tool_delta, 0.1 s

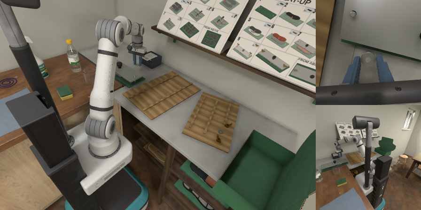R -89 611 1068, 1 100 0, -93 1 38, 29. Base. Camera 711, 6 68 73, 100 -8 0

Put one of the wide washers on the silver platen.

R489556500499500500491 B500500500
